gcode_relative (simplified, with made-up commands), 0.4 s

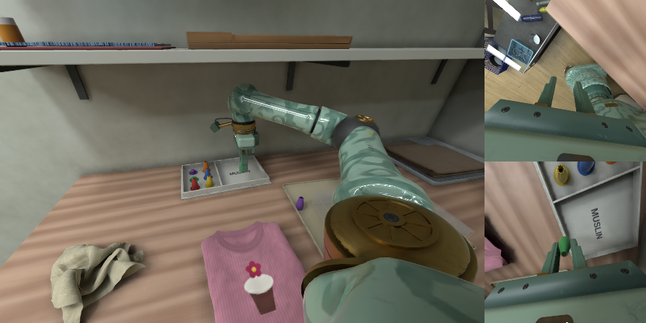R 440 -539 89, -1 1 -100, 63 -77 -1, 21. L 402 199 134, 0 0 -100, -34 -94 0, 34. Base. Head -60 31. Camera 180 -78 425, 43 -74 -52, -87 -50 0

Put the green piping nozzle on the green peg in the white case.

T1 G91 G1 X89.2 Y31.5 Z0.3 A0.0 B0.0 C0.0 S12.8
